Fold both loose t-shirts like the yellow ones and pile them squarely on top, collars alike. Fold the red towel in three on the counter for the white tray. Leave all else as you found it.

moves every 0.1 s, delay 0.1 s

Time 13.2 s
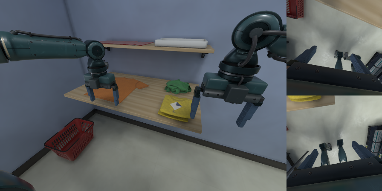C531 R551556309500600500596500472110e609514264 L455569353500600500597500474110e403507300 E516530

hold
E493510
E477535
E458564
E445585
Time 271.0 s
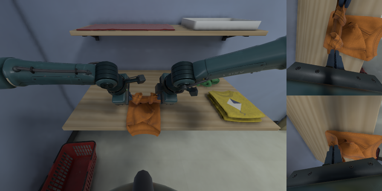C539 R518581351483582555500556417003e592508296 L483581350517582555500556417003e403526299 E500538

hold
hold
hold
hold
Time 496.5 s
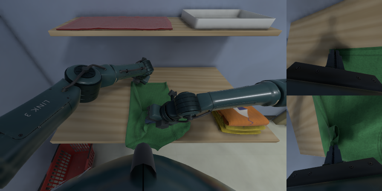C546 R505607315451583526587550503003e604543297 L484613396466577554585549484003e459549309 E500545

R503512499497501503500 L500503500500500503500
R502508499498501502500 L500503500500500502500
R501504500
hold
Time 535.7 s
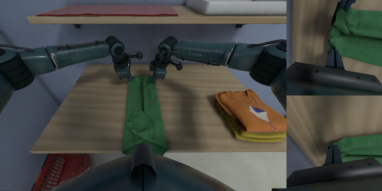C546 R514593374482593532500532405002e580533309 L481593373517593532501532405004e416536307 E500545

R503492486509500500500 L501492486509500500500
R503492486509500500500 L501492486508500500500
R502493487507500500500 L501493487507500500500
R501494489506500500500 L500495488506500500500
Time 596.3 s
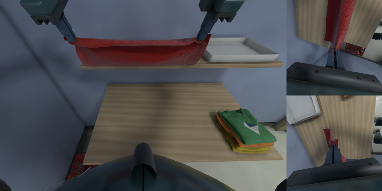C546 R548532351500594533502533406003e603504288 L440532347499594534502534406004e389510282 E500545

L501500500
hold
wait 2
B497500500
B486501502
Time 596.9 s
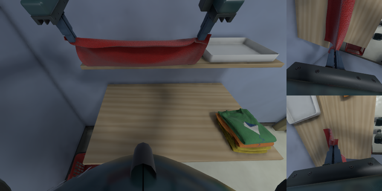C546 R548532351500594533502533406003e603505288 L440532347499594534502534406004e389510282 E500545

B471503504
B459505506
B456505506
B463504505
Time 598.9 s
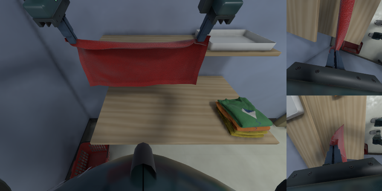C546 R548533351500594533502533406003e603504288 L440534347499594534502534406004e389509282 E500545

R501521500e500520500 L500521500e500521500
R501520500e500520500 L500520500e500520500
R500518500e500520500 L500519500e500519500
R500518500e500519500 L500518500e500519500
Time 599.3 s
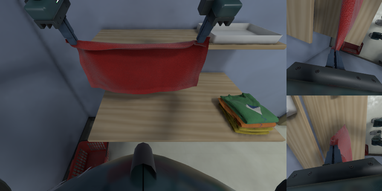C546 R548534351500594533502533406003e603504288 L440534347499594534502534406004e389510282 E500545

R500519500e500519500 L500519500e500519500
R500519500e500519500 L500519500e500519500
R500519500e500519500 L500519500e500519500
R500519500e500519500 L499518500e500519500
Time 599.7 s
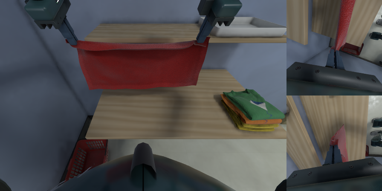C546 R548534351500594533502533406003e603504288 L440534347499594534502534406004e389510282 E500545

R500518500e499518500 L499518500e500519500
R500516500e499518500 L500517500e501518500
R500512500e498516500 L500513500e502516500
R500506500e498509500
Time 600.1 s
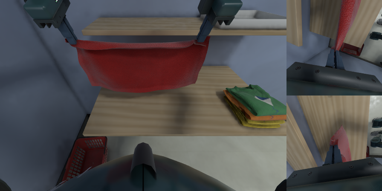C546 R548533351500594533502533406003e603504288 L440534347499594534502534406004e389509282 E500545

hold
hold
hold
hold
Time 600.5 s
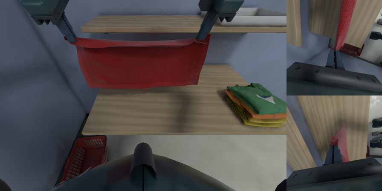C546 R548532351500594533502533406003e603504288 L440532347499594534502534406004e389510283 E500545

hold
R503502501 L502502501
R505504502 L505504503
R509507503 L508506505
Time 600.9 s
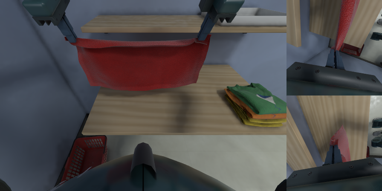C546 R549532351500594533502533406003e603505288 L441533348499594534502534406004e390510283 E500545

R511508505501501500500 L510508507500501500500
R513510506 L513510509
R515511507 L514511510
R516512507 L515511510501500500500
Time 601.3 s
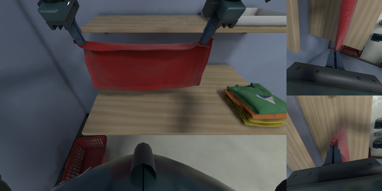C546 R553536353500594534501534406003e606507287 L446536351499594533501533406004e392510286 E500545

R516512508501501500500 L515511509501501499500
R515512508 L514511509
R514511507 L514512509
R515512507 L514513510
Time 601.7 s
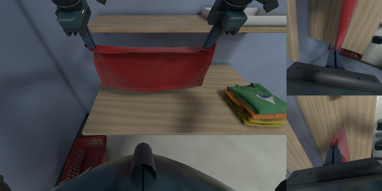C546 R560541357500594534501534406003e609511286 L452541355500594534501534406004e396512290 E500545

R515513508 L514512510
R514513509 L513512509
R514512508 L513512509
R514512508 L513513509e511502508
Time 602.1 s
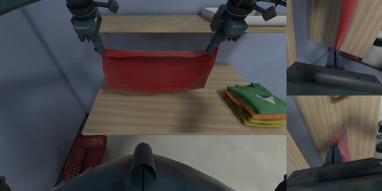C546 R566547360500594534501534406003e611514285 L458547359500594534501534406004e400513294 E500545

R514513508 L513513509e511501507
R513514509 L513513509e511502507
R513513509 L513513509
R513513509 L513513509
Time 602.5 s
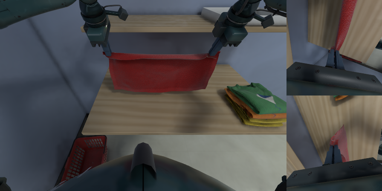C546 R571552364500594534500534406003e613517285 L463552363500594534501534406004e405514297 E500545

R513513509 L512513509
R512512509 L512513507
R510511507 L510511506
R507509505 L507508505
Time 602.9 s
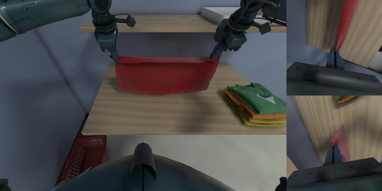C546 R577557368500594534500534406003e613520285 L469558366500594534501534406004e410516301 E500545

R505506504 L504505504
L502503502
hold
hold
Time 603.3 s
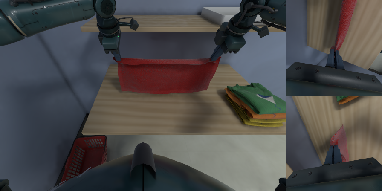C546 R578560369500594534500534406003e614521285 L470560368500594534501534406004e412517302 E500545

hold
hold
hold
hold
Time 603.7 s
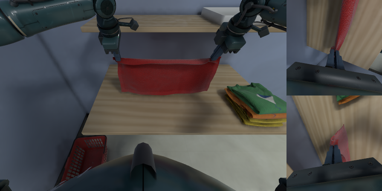C546 R578560369500594534500534406003e614521285 L470560368500594534501534406004e412517302 E500545

hold
hold
hold
hold
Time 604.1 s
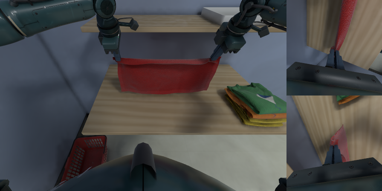C546 R578559369500594534500534406003e614521285 L470560368500594534501534406004e412517302 E500545

hold
hold
hold
R500502497 L500502498
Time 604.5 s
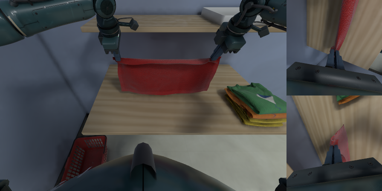C546 R578559369500594534500534406003e614521285 L470560368500594534501534406004e412517302 E500545

R500505494 L500504495
R501508490 L499507491
R501511487e508501491 L499510488500501500500
R500514484 L500514485
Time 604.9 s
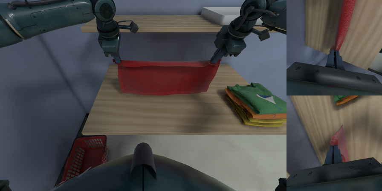C546 R578562366500594534500534406003e615522283 L470562365500594534500534406004e411518302 E500545

R500515482 L499516484
R500517482499500500500 L500517483
R500517483 L500516483
R500517483 L500517482499500500500
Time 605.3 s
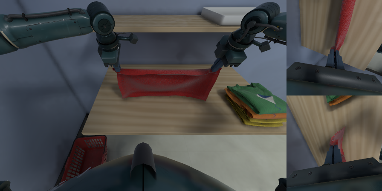C546 R578569358500594534500534406003e620524278 L470569358500594534500534406004e406521300 E500545

R501518482 L499518482e493503497
R501518482499500500500 L499518482
R500518483 L500517482499500500500
R500517483499500499500 L500518482
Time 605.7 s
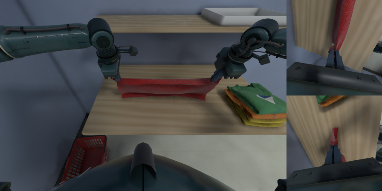C546 R579577351500594533500533406003e624527274 L470577351500594533500533406004e403523299 E500545

R500517482499500499500 L500518482499500501500
R500517482499500500500 L499517482499500501500
R500518482498500500500 L499517482498500500500
R500518482498500500500 L499518482
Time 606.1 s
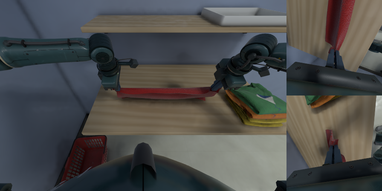C546 R578584343500595532500532405003e626530269 L470584343500595532500532405004e401526298 E500545

R501518483498500500500 L500518482498500500500
R501517483498500500500 L500517482498500500500
R500517483498500500500 L500517483498500500500
R500518482497500500500 L499518482497500500500e498504499
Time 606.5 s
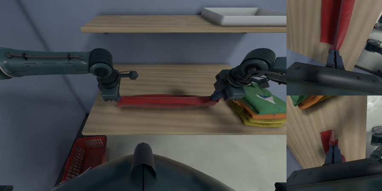C546 R579592336500596529500529404003e628533265 L470592335500596529500529404004e399529297 E500545

R500518482497500500500 L499518482497500500500
R500518482497500500500 L500517482496500500500
R500518482496500500500 L500518482496500500500
R501518482495500500500 L499518482495500501500
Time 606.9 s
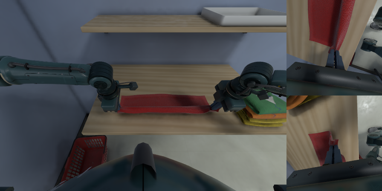C546 R579599328500597525500525403003e630535262 L470599328500597524500524403004e398532297 E500545

R501519483494500500500 L499519483494500501500
R500520484493500500500e499500501 L500520484493500500500
R500522485492500499500 L500522485492500500500
R500521490491500499500 L499521489491500500500
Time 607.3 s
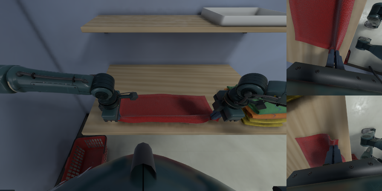C546 R579608321500599516500516401003e630537260 L470608321500599516500516401004e398536298 E500545

R500519493491500500500 L500518493491500500500
R500514496493500500500 L500514497493500500500
R501509498496500500500 L500510498495500500500
R501505499
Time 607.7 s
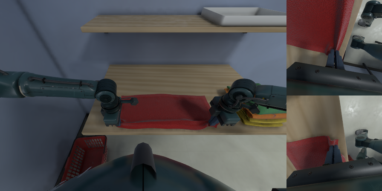C546 R579615318500600505500505400002e629538264 L470615318500600505500505400004e399541298 E500545

hold
hold
R500500500
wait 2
L499501500
L499501501
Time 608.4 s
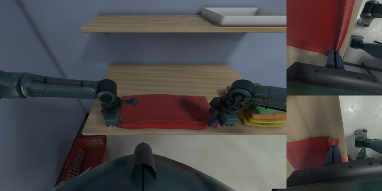C546 R579616318500600504500504400002e629538265 L470616318500600504500504400004e400541298 E500545

hold
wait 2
L500500499
R500501499
R500502499499500500500 L500501498
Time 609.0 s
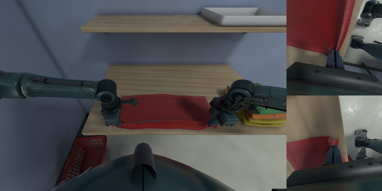C546 R579616318500600504500504400002e629538265 L470616318500600504500504400004e399541298 E500545

R500503498499500500510 L501502497499500500508
R500502497499500500504 L501502496
R500502497499500500503 L500501497499501500510
R500502497500500500497 L500501497500501500504
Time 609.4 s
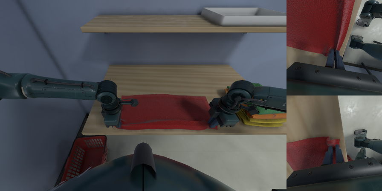C546 R579616317500600503500503400011e629538265 L470616317500600503500503400005e400542298 E500545

R500502497500500500506 L500501497
R501502496 L500500496500500500497
R501501496500500500508 L500500496500500500512
R500501496 L500500497
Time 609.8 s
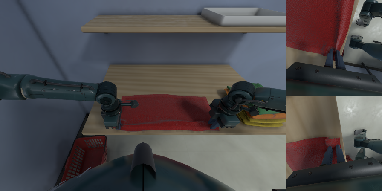C546 R579617316500600503500503400013e629538264 L470617315500600503500503400012e399542298 E500545

R500501496499500500508 L500500497500500500508
R500502495499500500500 L500500496
R500501495500500500508 L500500495500500500508
R500501494 L500500495
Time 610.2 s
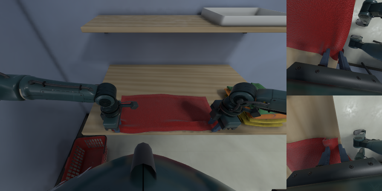C546 R579617315500600503500503400027e630539263 L470617314500600503500503400028e399542298 E500545

R500501495500500500505 L500500495500500500504
R500501496 L500500496
R500500497
R500499498 L500498499
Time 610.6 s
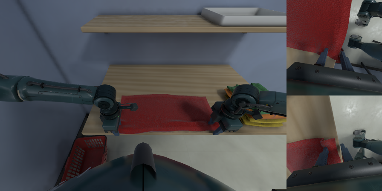C546 R579617313500600504500504400040e630539261 L470617312500600503500503400039e399542298 E500545

R500496500 L500495500
R500493500 L500492500
R500492501500500500503 L500491501500500500503e502491501
R499491501 L501491501e500490501
